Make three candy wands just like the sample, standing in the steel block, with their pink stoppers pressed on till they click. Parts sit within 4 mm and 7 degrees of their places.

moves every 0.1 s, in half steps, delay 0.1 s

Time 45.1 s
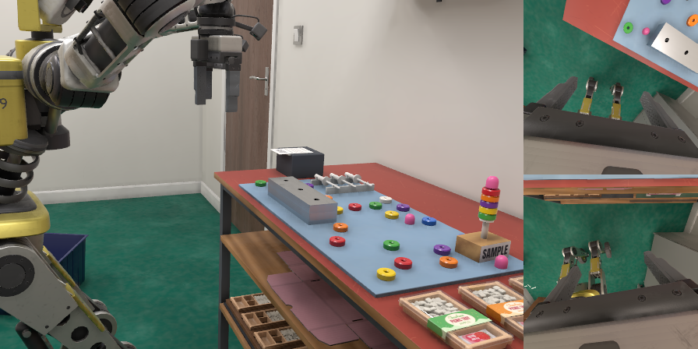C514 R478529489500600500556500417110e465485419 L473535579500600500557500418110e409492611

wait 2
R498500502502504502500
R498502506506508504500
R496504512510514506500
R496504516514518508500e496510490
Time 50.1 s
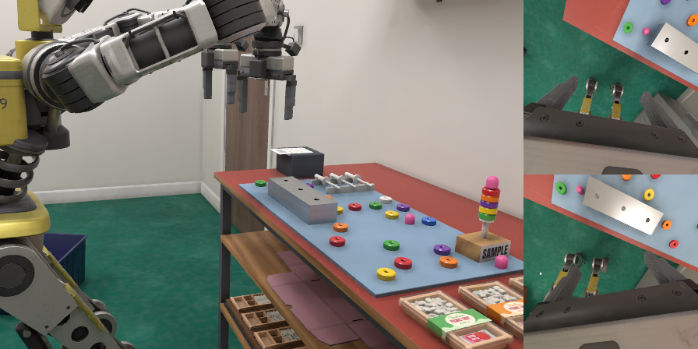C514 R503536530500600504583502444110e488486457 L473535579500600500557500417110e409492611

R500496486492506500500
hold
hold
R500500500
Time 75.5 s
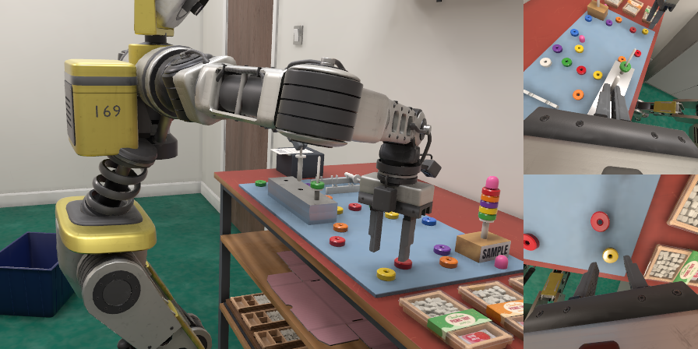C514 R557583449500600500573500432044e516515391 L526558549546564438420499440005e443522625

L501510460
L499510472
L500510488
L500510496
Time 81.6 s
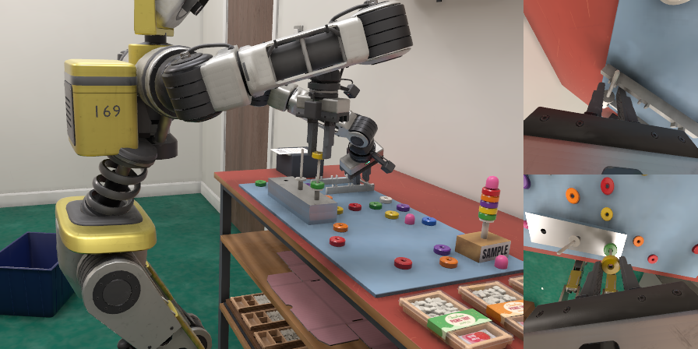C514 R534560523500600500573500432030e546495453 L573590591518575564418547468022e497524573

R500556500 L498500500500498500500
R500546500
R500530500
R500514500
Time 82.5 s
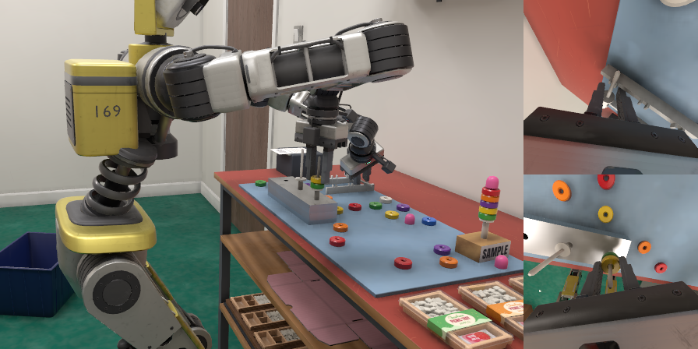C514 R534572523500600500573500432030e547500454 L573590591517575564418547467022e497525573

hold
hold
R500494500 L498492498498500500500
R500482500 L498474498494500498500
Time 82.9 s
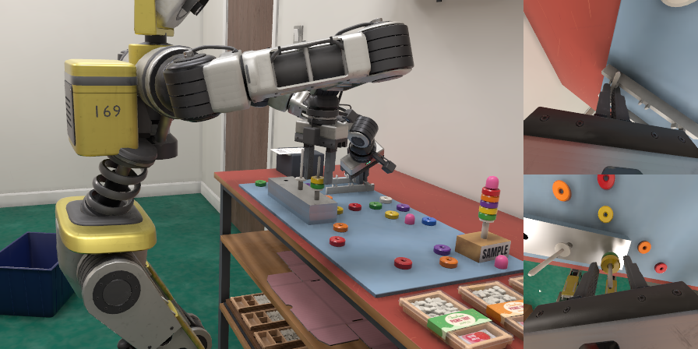C514 R534571523500600500573500432044e547500454 L573589591517575564418547467004e497524574

R500466500 L492460494486500494500e489454542
R500456500 L482458490478500490500
R504450504e492470498 L472464489470498489500
R508446506 L464466485466498487500
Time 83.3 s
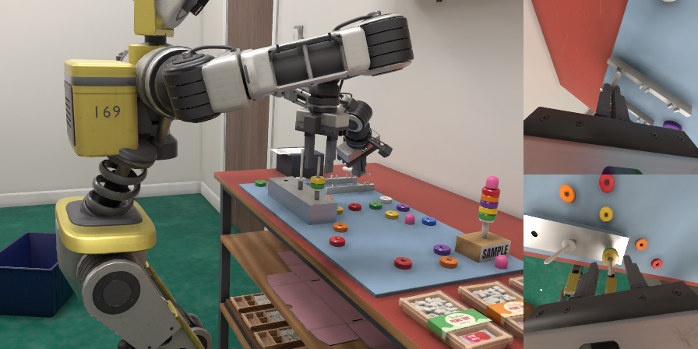C514 R534562523500600500573500432044e546496453 L569581589522583552421546460004e493514586

R512448510 L458468483466500485500
R522456514 L456472483466500487500
R534476519 L456474481466500487500
R540502523 L456476481466498487500
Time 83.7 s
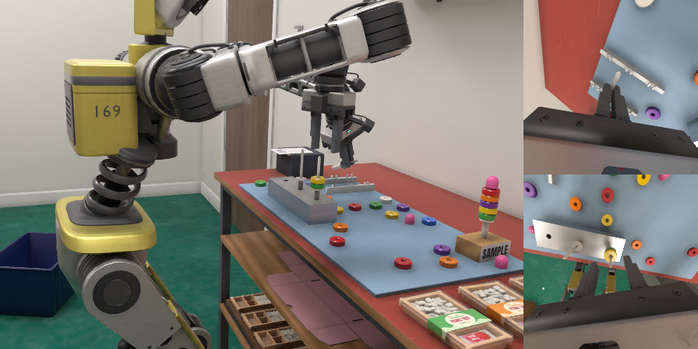C514 R539553526500600500573500432044e545492454 L560575585532590530426543448004e481509603

R540524525 L454478481466498487500
R540532525 L454478481466500487500
R538536523 L454478481466500487500e429500551
R538536521 L454478481466500487500
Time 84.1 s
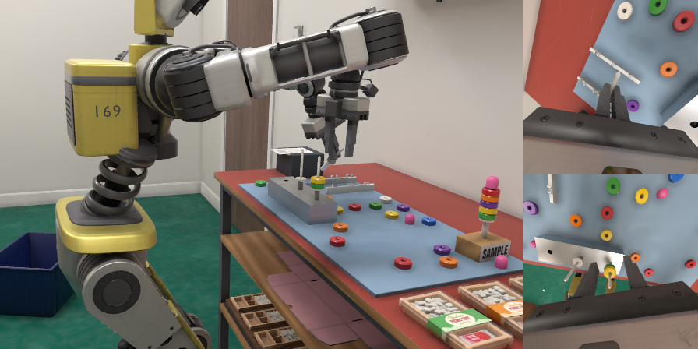C514 R547559531499600500573500432044e546497460 L550570581541591507431536438004e466509615

R538536523500502498500 L454478481466500487500
R538536523 L452480481466500487500
R536536523e499518530 L452480481468500487500
R538534521 L452478481468500487500
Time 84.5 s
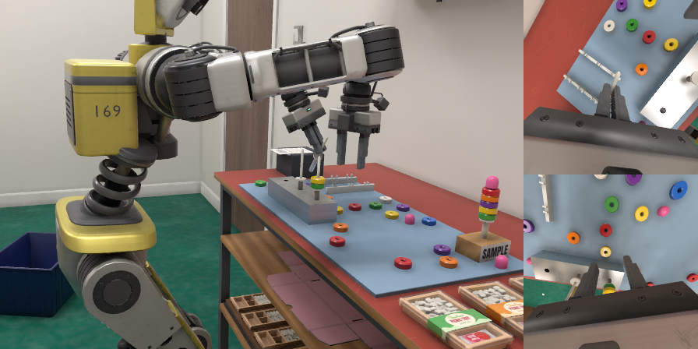C514 R556567536500600499572500431044e546502466 L539565577551585485434527430004e450512623

R538534523 L452478481466500487500
R538536523 L452478481466500487500
R538536523 L450480481466500487500
R538534523 L450480481466500487500
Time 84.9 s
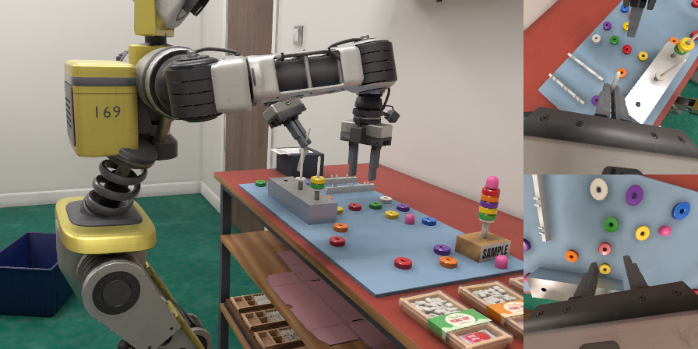C514 R564575541500600499572500431044e546508473 L529560573559573465437515424004e433516627

R536534521 L452482483468500487500
R534532521 L452488483470500489500
R530528519 L460496485474500489500
R524522516 L474504491478500490500
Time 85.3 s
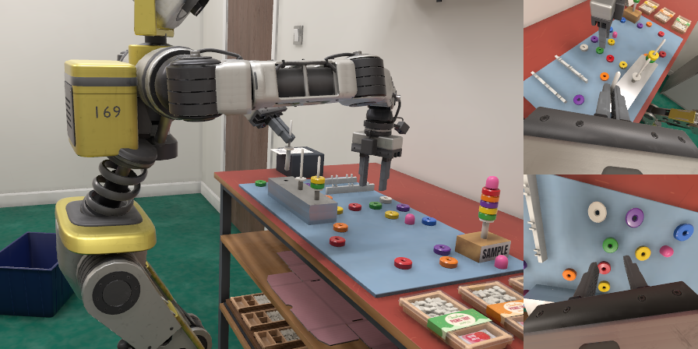C514 R571582545500600499572500431044e543514481 L519558569565558451438504422004e417519627

R516514510 L486508494486500494500
hold
hold
L500500500
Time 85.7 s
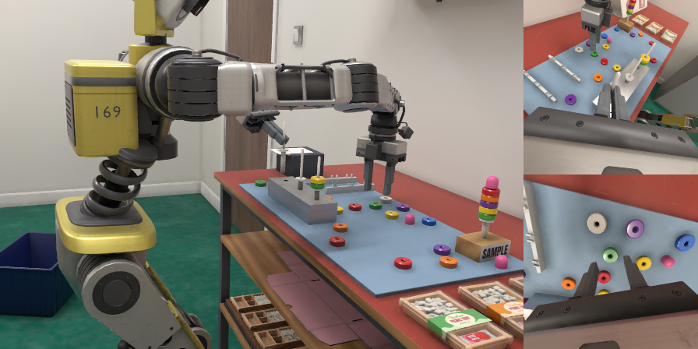C514 R573584547500600500572500431044e542516483 L517559569567553447438500422004e414520626

hold
L504502490
L509504468e530496503
L511506462
L507508472
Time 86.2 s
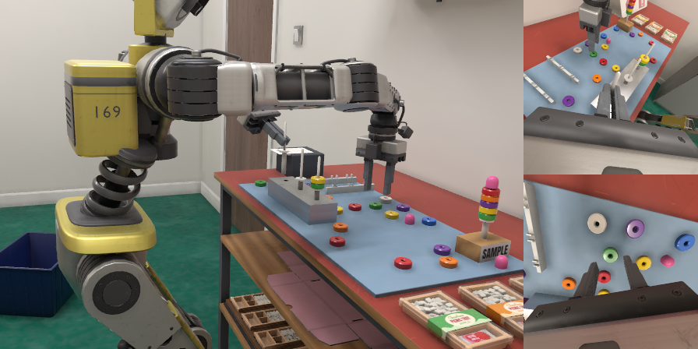C514 R573583547500600500572500431044e543516483 L518559564566553447438500422004e419520627

L504510486
L500510496
L500512500
L500516500
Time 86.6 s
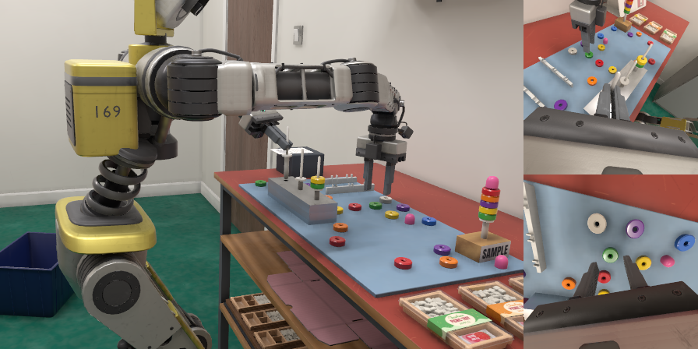C514 R573583547500600500572500431044e543516483 L519561562567553447438500422004e421520627

L500514500
L500508500
L500502500500500502500
hold
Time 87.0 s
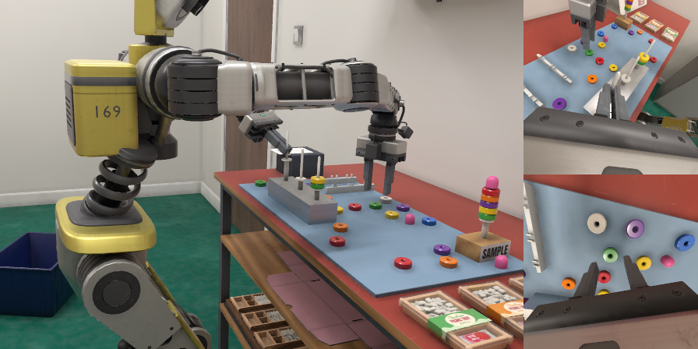C514 R573583547500600500572500431044e543516483 L519564562566553447438500422004e421521627

hold
R500522500 L500512500
R500542500500498500500 L500524500
R498544500 L500530500
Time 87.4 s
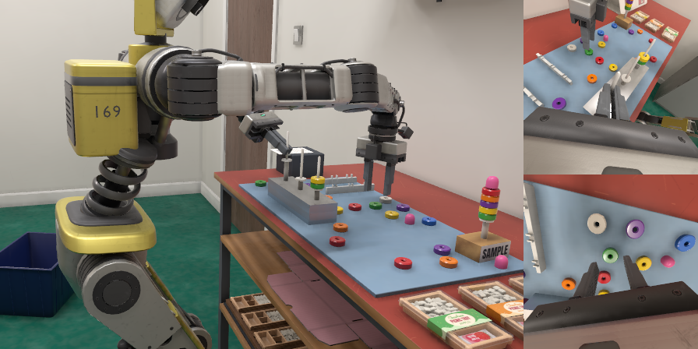C514 R573587547500600500572500431044e542519484 L519565562566553447438500422004e422522627

R500530500e496510504 L498526500
R500520500 L498520500
R500514500 L500514500
R500508500
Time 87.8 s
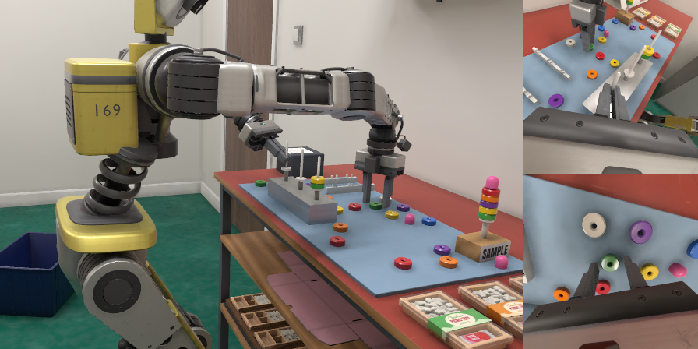C514 R573593547500600500573500432044e542521485 L519570562566553447438500422004e423523627

hold
L500500500
hold
R500500500500500500480 L500500500500500500540
hold
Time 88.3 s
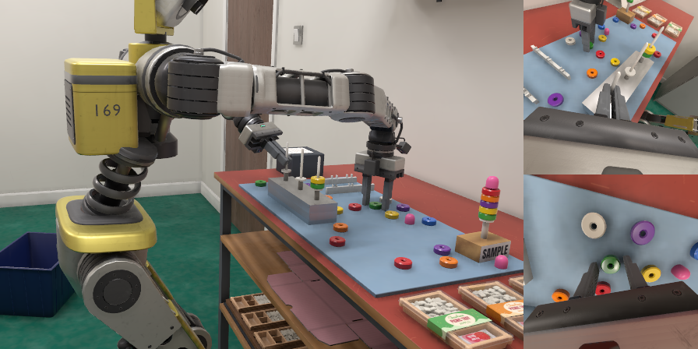C514 R573593547500600500573500432035e542521485 L519571562566554447438500422016e423523627

hold
hold
R500498500 L498498502
R500486500 L492486506500498502500
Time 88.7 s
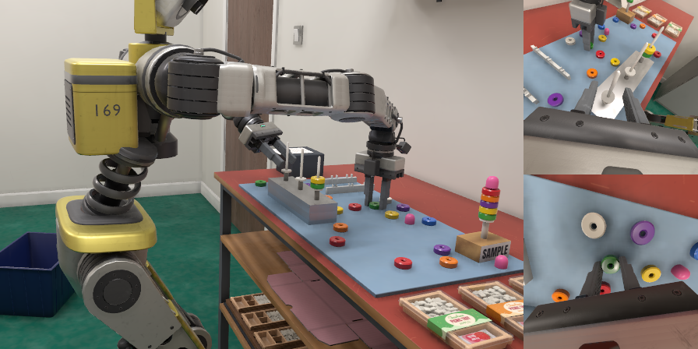C514 R573593547500600500573500432030e542521484 L519571562566554447438500422044e422523627

R498470500 L486474512502496508500
R488454500 L484468516506492516500
R476446498 L482470520510486524500
R466444497 L479474526511484528500
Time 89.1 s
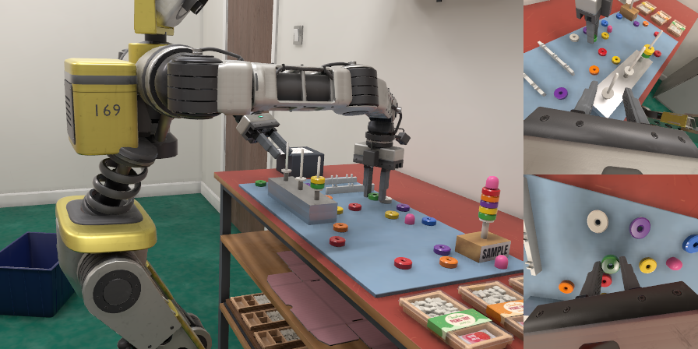C514 R571584547501600500573499432030e543516482 L515565565563563454443497418044e419519627

R456446497500500502500e508460480 L477480532511482530500
R450450497e504456480 L477490538513482530500
R448452495 L477500542513484530500
R446454495 L479510542511484530500
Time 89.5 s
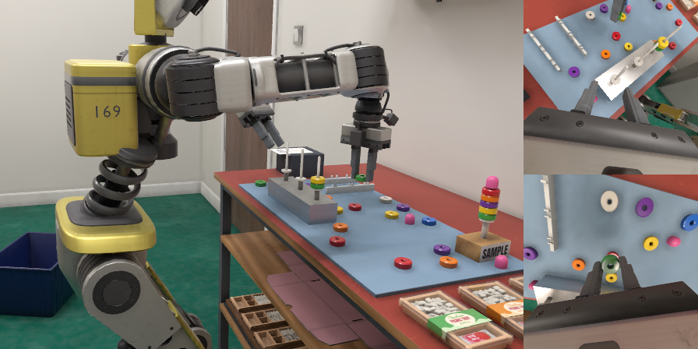C514 R560573546500600500573500432030e544507477 L510562573552579468456493411044e419516627

R446456497 L481520542511482530500
R446458497 L483528540513482530500
R444458495 L485532538513482530500e526490501
R444458495 L487536534511484530500e536490499
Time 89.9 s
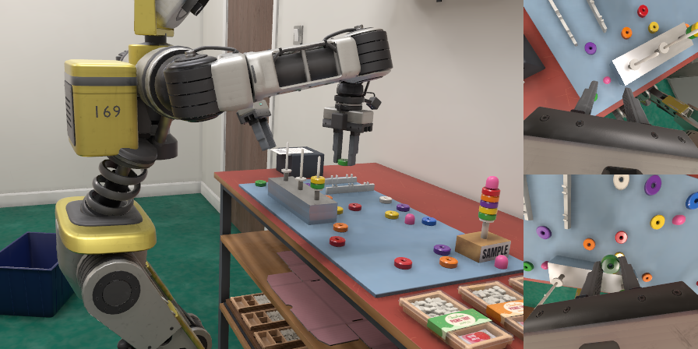C514 R549564545500600500573500432030e544500474 L506567582537591481470492405044e423515627

R444460495 L487540530511484530500
R442460497 L486544524513482530500
R444460497 L488544520513482530500
R446460497 L490542514511484528500
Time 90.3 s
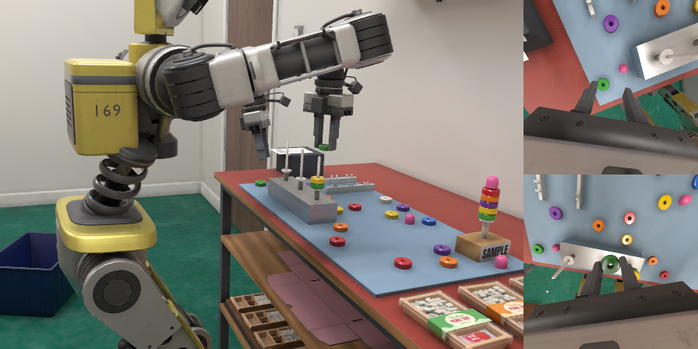C514 R536555544500600500573500432030e543494473 L504576588517598492484495401044e431515627

R450464497 L490540510511486526500
R458470497e488474502 L494532506508488522500
R470480497 L496522504506490516500
R486488498 L498512502504496508500
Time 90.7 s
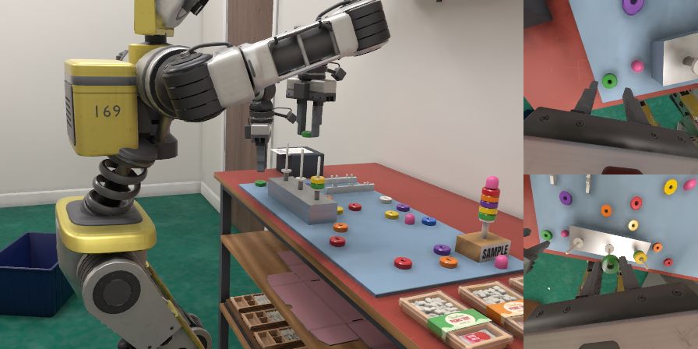C514 R527549543500600500573500432030e541489473 L502584589501600499494499400044e440516626

R496496500 Le508494498
L500500500500500500500
hold
hold
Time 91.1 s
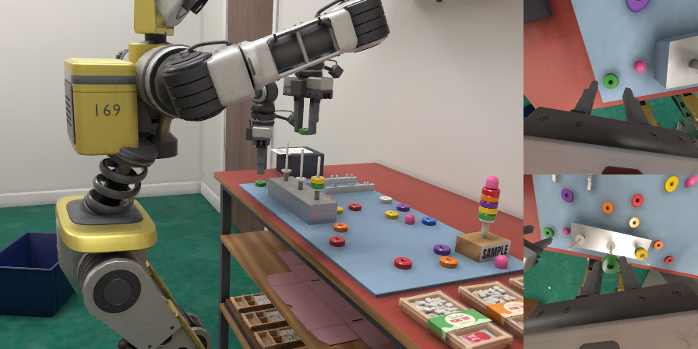C514 R527548543500600500573500432030e541489473 L502584589500600500494500400044e441515626

hold
R496522498 L498520500
R494542494 L498540500
R496542496 L500542500500500502500
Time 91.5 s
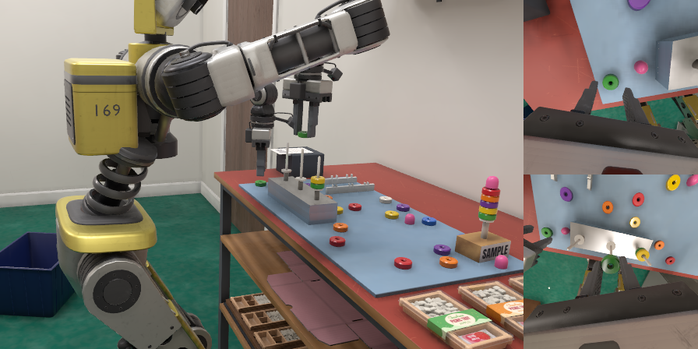C514 R526553543500600500573500432030e542491473 L502588589500600500494500400044e441517626

R498526498 L500532498
R498520500 L500522498
R500522500 L500514500
R502540500
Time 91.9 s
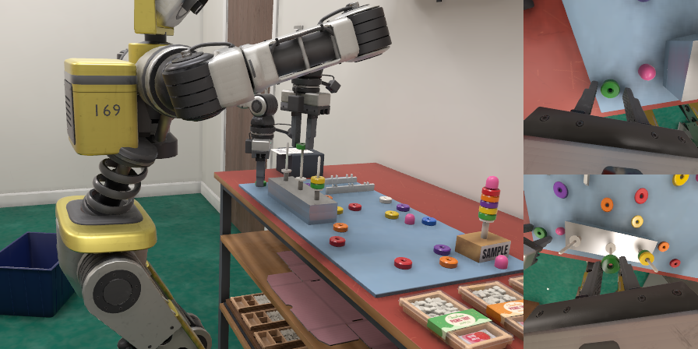C514 R526558543500600500573500432030e542493473 L502593589500600500494500400044e442519625

R500560500
R500570500500500498500 L500500500
R500566500e502526510
R500546500
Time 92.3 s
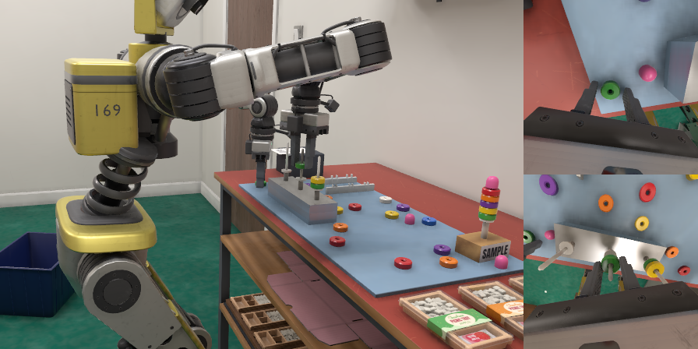C514 R526572543500600500573499432030e544500475 L502594589500600500494500400044e442520625

R500524500
hold
hold
hold
R500500500500500500514 L500500500500500500480
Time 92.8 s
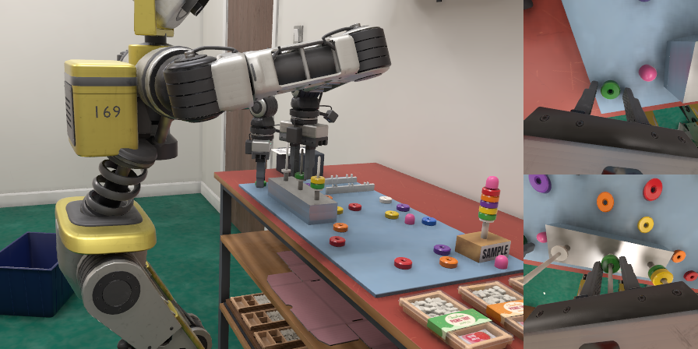C514 R526575543501600500573499432030e544501476 L502594589500600500494500400044e442520625

hold
hold
hold
R500488500 L500492500e502488500
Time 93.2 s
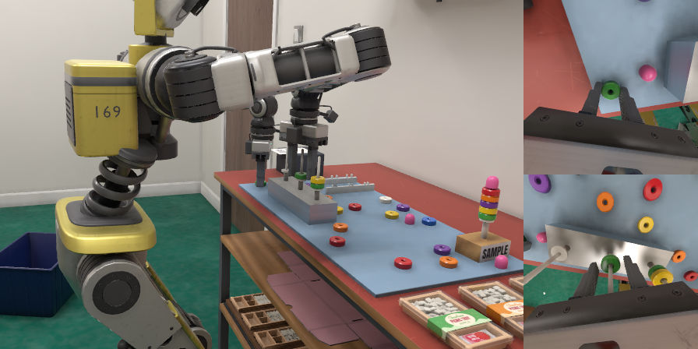C514 R526575543501600500573499432044e544501476 L502594589500600500494500400031e442520625

R500468500500498500500 L500478500
R502442500500494500500 L502460498
R504420498500488500500 L502444496
R516408496500484500500 L506434492
